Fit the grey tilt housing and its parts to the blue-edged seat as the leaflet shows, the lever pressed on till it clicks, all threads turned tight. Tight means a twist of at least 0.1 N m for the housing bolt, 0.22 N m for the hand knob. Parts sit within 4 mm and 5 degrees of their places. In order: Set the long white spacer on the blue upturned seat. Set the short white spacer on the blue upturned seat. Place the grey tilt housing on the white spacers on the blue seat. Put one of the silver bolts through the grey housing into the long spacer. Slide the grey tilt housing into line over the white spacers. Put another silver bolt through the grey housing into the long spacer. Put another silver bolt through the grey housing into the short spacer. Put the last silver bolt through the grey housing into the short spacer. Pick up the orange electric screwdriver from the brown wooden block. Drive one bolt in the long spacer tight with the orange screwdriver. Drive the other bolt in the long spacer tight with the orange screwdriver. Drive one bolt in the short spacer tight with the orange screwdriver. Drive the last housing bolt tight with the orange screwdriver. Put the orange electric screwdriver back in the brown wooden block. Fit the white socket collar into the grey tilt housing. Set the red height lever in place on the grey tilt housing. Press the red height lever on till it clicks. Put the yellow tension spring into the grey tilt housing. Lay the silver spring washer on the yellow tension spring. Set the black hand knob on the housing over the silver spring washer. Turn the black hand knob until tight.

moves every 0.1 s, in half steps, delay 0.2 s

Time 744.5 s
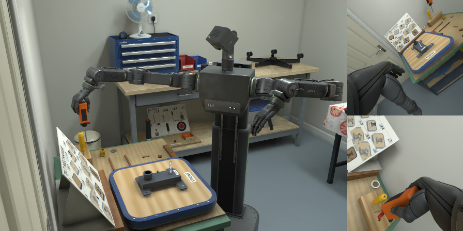C522 R373649642494600506424499434033t524513603i515560606m503557605r489554601l477555591e442622710 L586644562500600500593500537081t513510603i518411604m503410605r489410602l476412586e674614602

R475552525
R490544511500506502500
R499526504
hold
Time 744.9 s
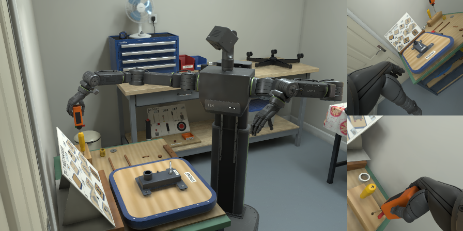C522 R366658648494600506418499443033t524513603i515560606m503557605r489554601l477555591e442623710 L586644562501600500593499537081t513510603i518411604m503410605r489410602l476412586e674614602

Rt497555466
hold
hold
hold
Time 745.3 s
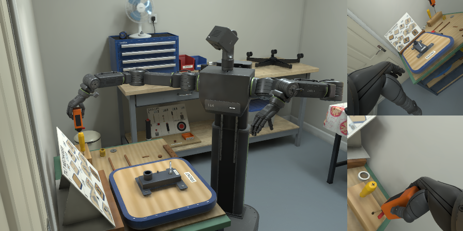C522 R366659648494600507418499443033t523513603i515560606m503557605r489554601l477555591e442623710 L586644562500600500593499537081t513510603i518411604m503410605r489410602l476412586e674614602

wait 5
R506494501
hold
R506494501
hold
hold
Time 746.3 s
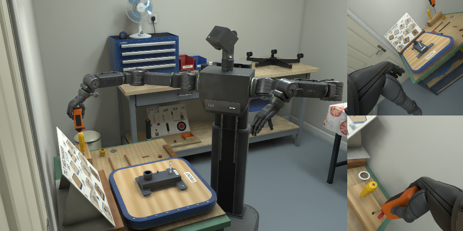C522 R367659648494600507418499443033t523513603i515560606m503557605r489554601l477555591e442623710 L586644562501600500593499537081t513510603i518411604m503410605r489410602l476412586e674614602

R504502501
R504510501
R504514501
R504514501
R504512501
R504512501
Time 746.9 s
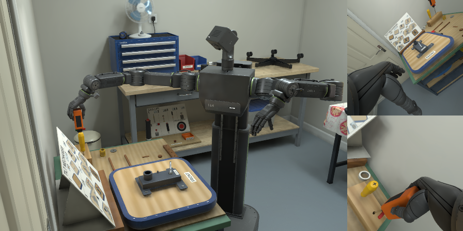C522 R367662648494600507418499443033t523513603i515560606m503557605r489554601l477555591e442624711 L586644562501600500593499537081t513510603i518411604m503410605r489410602l476412586e674614602

R502524501
R502538501
R502550501
R504556501
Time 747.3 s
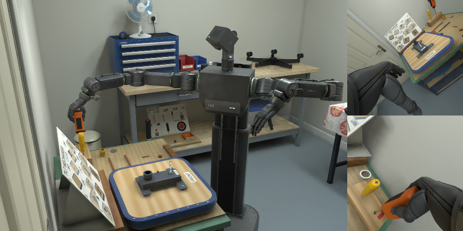C522 R367665648494600507418499443033t523513603i515560606m503557605r489554601l477555591e442624711 L586644562500600500593499537081t513510603i518411604m503410605r489410602l476412586e674614602

R504556501
R504554501
R504536501
hold
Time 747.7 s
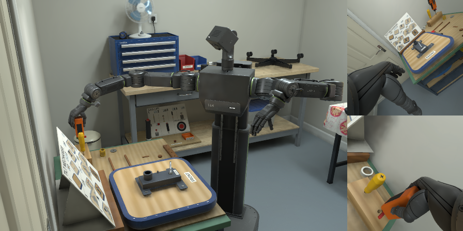C522 R367675648494600507418499443033t523513603i515560606m503557605r489554601l477555591e442625711 L586644562501600500593499537081t513510603i518411604m503410605r489410602l476412586e674614602

hold
hold
R503496503
hold
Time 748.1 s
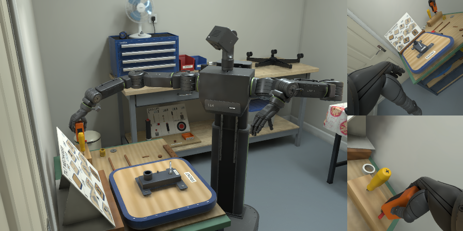C522 R367679648494600507418499443033t523513603i515560606m503557605r489555601l477555591e442626711 L586644562501600500593499537081t513510603i518411604m503410605r489410602l476412586e674614602

hold
hold
R504496501t498547478i501473489m501489495r501495499
Rt498518497i501490498m500496499r500498500
R507496502t500499500i501500500m500501500r500501500l500501500
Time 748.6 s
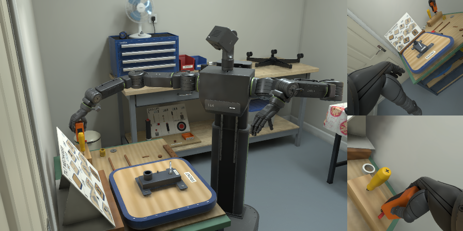C522 R367679648494600507418499443033t523513603i515560606m502558605r489555601l477555591e442626711 L586644562501600500593499537081t513510603i518411604m503410605r489410602l476412586e674614602

Rt499498500i501501500l500502500
Rt499498500i500501500m500502500r500502500l500503500
Rt499498500i500502500m500502500r500503500l500503500
R504490501t497496500i500504500m500505500r500508500l500507500
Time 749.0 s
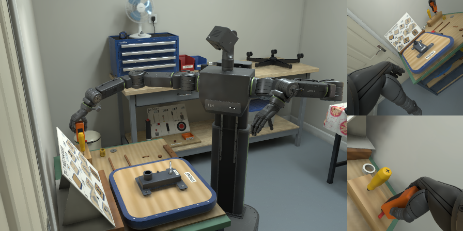C522 R367679648494600507418499443039t524510603i515563606m502560605r489556602l477557591e442626711 L586644562500600500593499537081t513510603i518411604m503410605r489410602l476412586e674614602

R504480501t494494500i501510499m501511500r500513500l501511500
R502462501t492492500i502514499m501515500r501516501l500515500
R502446501t493490501i502514500m501516500r501517500l500515499
R502434501t495493501i501508500m500510500
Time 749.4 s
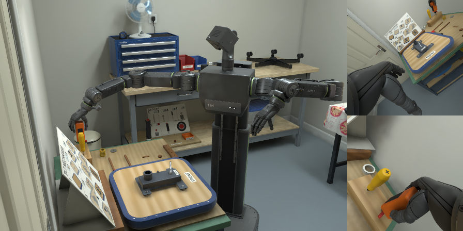C522 R368676648494600507418499443054t519505604i516572605m503570605r489568602l477568592e442625711 L586644562500600500593500537081t513510603i518411604m503410605r489410602l476412586e674614602

R502432501t497497501m500505500
R502442501t498500500r500502500l500503499
R502456501l500503499
R502474501
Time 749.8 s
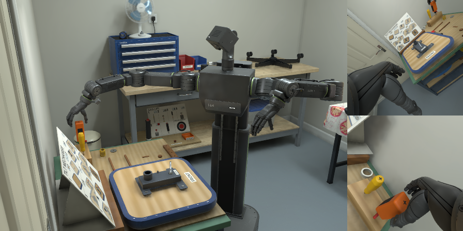C522 R368666648494600506418499443069t513498605i517580605m503580605r490580602l477578591e442624712 L586644562500600500593500537081t513510603i518411604m503410605r489410602l476412586e674614602

hold
hold
hold
hold
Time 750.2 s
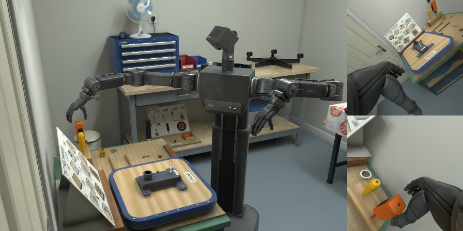C522 R368663648494600507418499443069t513499604i517580605m503580605r490580602l477581589e442624712 L586644562500600500593500537081t513510603i518411604m503410605r489410602l476412586e674614602

hold
hold
R500500502
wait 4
Ri501500500
Rt500498500i501503500m501502500r500494500l500499501
Rt500495500i502506500m501505500r500472493l502483503
Rt500492499i502508499m502508500r501457474l505460494
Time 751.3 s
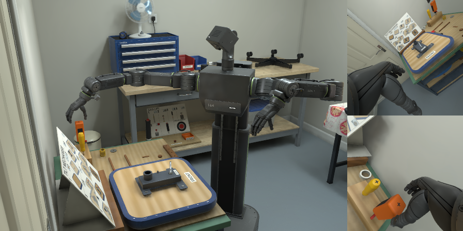C522 R367663648494600507418499443069t513498604i518580605m503580605r490579602l477581590e442624711 L586644562500600500593500537081t513510603i518411604m503410605r489410602l476412586e674614602

Rt500493499i502506499m502508500r502462459l506453472
Rr502481463l503470461
Rr501495480
Rl499501484
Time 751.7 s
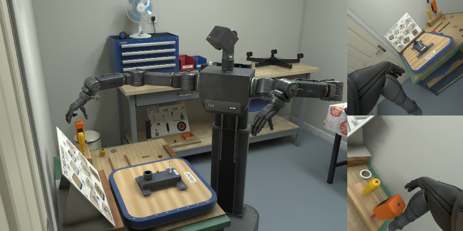C522 R367663648494600507418499443081t513490603i520589604m505589606r491534565l482532567e442624711 L586644562500600500593500537081t513510603i518411604m503410605r489410602l476412586e674614602

Rr500500496l501500495
R510492500t500504501i500494501m500495500l501500496
R521484495r500500497l501500498
R543474490
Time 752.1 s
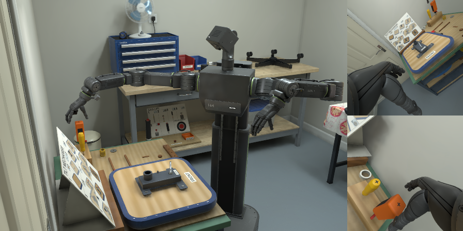C522 R368663648494600507418499443081t513490603i520588605m506589606r492534557l482532551e442624712 L586644562500600500593500537081t513510603i518411604m503410605r489410602l476412586e674614602

R568468484t500503501m500501500
R587476479t500511502i500495501m500497500r500500499l500500499
R601496474t500502500i500499500m500498500r500500499l500501500
R593516475t500507501i500496501m500497500
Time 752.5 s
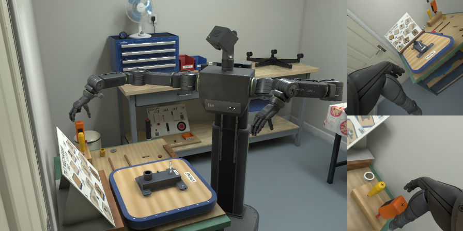C522 R376659645493600507418498443076t513496605i520582605m506585606r492534555l482533550e444624716 L586644562501600500593499537081t513510603i518411604m503410605r489410602l476412586e674614602

R575526480t500515501i499492501m500492500r500500498l500500498
R549522488t500497499i500502500m500500499r500500501l500499500
R528514495m500501500r500500501
Rm500504500l500500501
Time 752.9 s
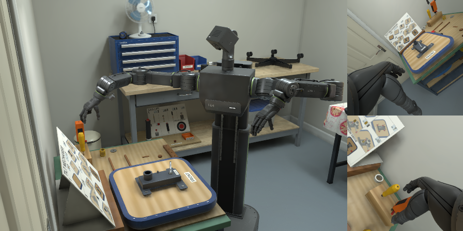C522 R389662642493600507418498443058t513507606i520576607m505579605r492534554l482533549e445625720 L586644562500600500593500537081t513510603i518411604m503410605r489410602l476412586e673614602

R504500501500500500500
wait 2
B500500501
B500499508
B500498521
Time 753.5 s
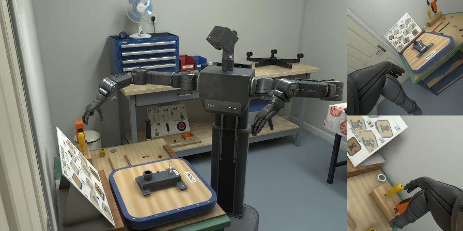C522 R390663641494600507418499443074t513496604i520582606m506582605r492534555l482533550e445625720 L586644562500600500593500537081t513510603i518411604m503410605r489410602l476412586e674614602

B500496536
B499494550
B499492561
B500491570
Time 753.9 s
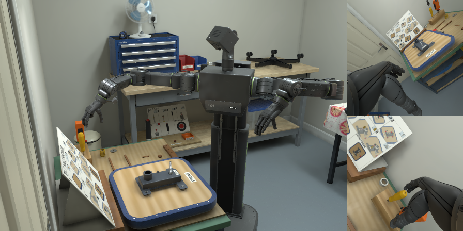C522 R393663629493600506422499438074t513496604i520582606m505582605r492534555l482533550e441625709 L594644563500600500590500544081t513510603i518411604m503410605r489410602l476412586e679614612

B500491575
R502500500 B500491576
B499491574
B499491569
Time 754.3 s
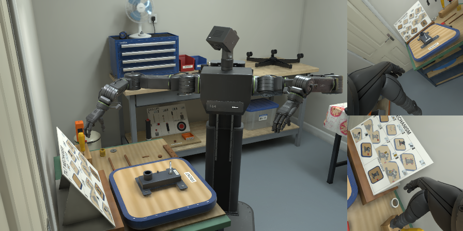C522 R404663595492600505436499423074t513496604i520582606m505582605r492534555l482533550e436625682 L615644572500600500579500561081t513510603i518411604m503410605r489410602l476412586e689614638

R501498504 B499492561
B500494549
B500496536
B500498521
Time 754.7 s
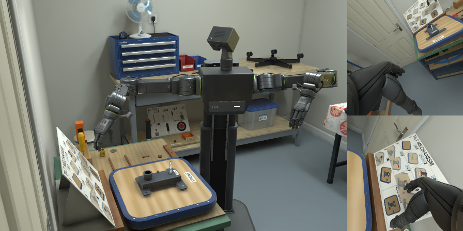C522 R421663567491600503452499412074t513496604i520582606m505582605r492534555l482533550e436625660 L633644584500600500566500575081t513510603i518411604m503410605r489410602l476412586e692614661

hold
hold
hold
hold
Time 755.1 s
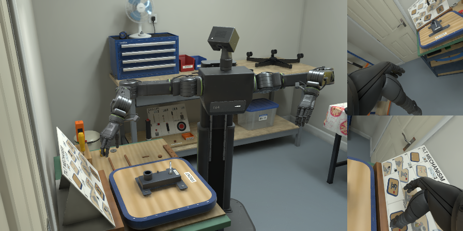C522 R427663559491600503457499410074t513496604i520582606m505582605r492534555l482533550e436625655 L637644588500600500562500579081t513510603i518411604m503410605r489410602l476412586e693614666

hold
hold
R500508502e500510498 L500508502e500508500
R500524502e500526498 L501524504e500524500
R500540502e500542498 L501542504e500542500
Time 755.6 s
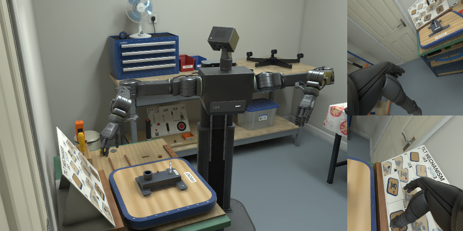C522 R427663559491600503457499410074t513496604i520582606m505582605r492534555l482533550e436625655 L637644587500600500562500579081t513510603i518411604m503410605r489410602l476412586e693615666

R500548502e500552498 L500550502e500552498
R500544502e500548500 L500546502e500550498
R500530502e500534500 L500532502
hold
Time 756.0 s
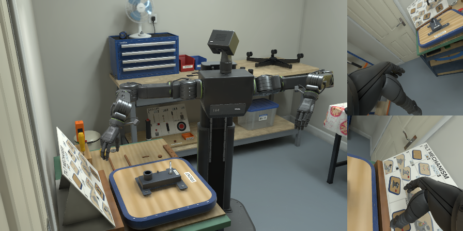C522 R427670559491600503457499410074t513496604i520582606m505582605r492534555l482533550e436632655 L637650588500600500562500578081t513510603i518411604m503410605r489410602l476412586e693622666

hold
hold
R498488507
R490474511498502500500
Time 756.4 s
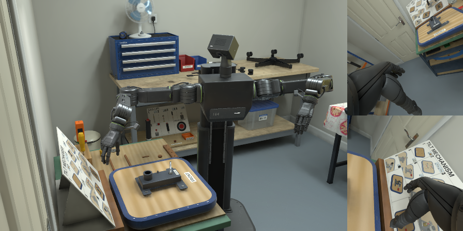C522 R427673560491600503457498410074t513496604i520582606m505582605r492534555l482533550e436634655 L637653588500600500562500578081t513510603i518411604m503410605r489410602l476412586e693624666

R474458527496508499500
R453450544492512500500
R427450565487518499500
R408454580485522499500
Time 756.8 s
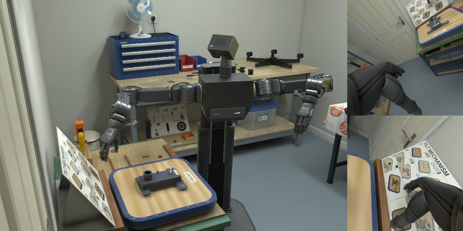C522 R423667563491600501454497411074t513496604i520582606m505582605r492534555l482533550e436634658 L637653588500600500562499578081t513510603i518411604m503410605r489410602l476412586e693624666

R397456587484524500500e500510578
R394458589484526500500e506514575
R392460590484526500500e506514568
R392462590484526502500e509516564
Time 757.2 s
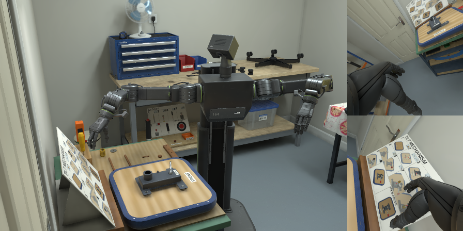C522 R408660575491599493443489419074t513496604i520582606m505582605r492534555l482533550e436635671 L637653588500600500562500579081t513510603i518411604m503410605r489410602l476412586e693625666

R392464590484526502500
R392464590484528502500
R391468586488530501500
R391474578494532499500
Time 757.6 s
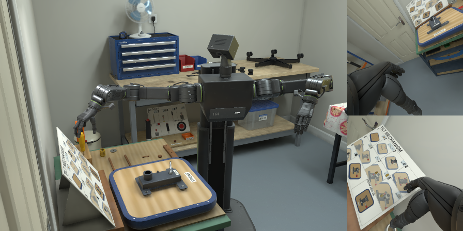C522 R390654590489598485432482429074t513496604i520582606m505582605r492534555l482533550e437637680 L637653588500600500562500578081t513510603i518411604m503410605r489410602l476412586e693624666

R397494558504534493500
R405518531515536486500
R425552504522532480500
R447582486526526479500
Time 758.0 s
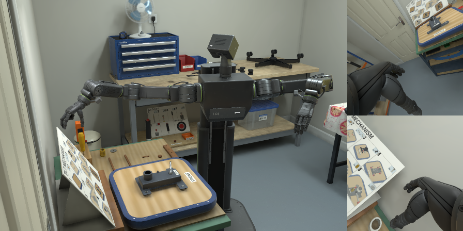C522 R373652600491599487419485443074t513496604i520582606m505582605r492534555l482533550e437636678 L637653588500600500562500579081t513510603i518411604m503410605r489410602l476412586e693624666

R471610482521518485500
R487626489
R497636497
R500638502
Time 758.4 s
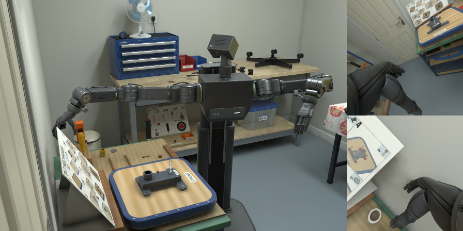C522 R366668598500600499412500452074t513496604i520582606m505582605r492534555l482533550e436634667 L637653587500600500562499578081t513510603i518411604m503410605r489410602l476412586e693624666

R503640503
R502640501e501516477
R502632501e500518467
R500620502
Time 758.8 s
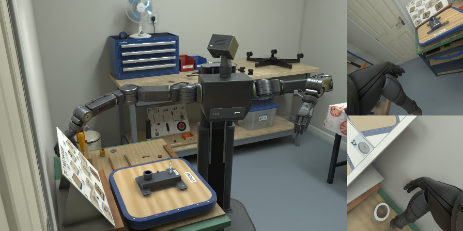C522 R366692598500600500412500453074t513496604i520582606m505582605r492534555l482533550e436636665 L637653588500600500562500579081t513510603i518411604m503410605r489410602l476412586e693624666

R501590504
R501562504
R501532504
hold
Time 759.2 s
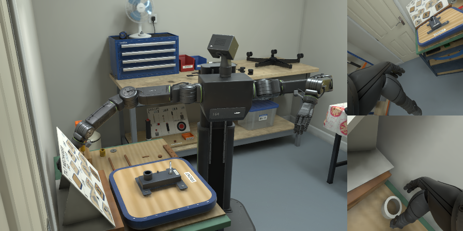C522 R366709598500600500412500453074t513496604i520582606m505582605r492534555l482533550e436638659 L637653588500600500562500578081t513510603i518411604m503410605r489410602l476412586e693624666

hold
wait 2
R502504501
R502510500
R502522500
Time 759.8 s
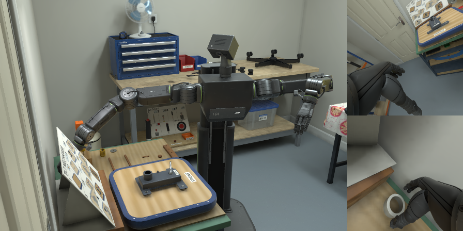C522 R366711598500600500412500453074t513496604i520582606m505582605r492534555l482533550e436638658 L637653588500600500562500579081t513510603i518411604m503410605r489410602l476412586e693624666

R502532500
R502538500
R502536501
R502526501
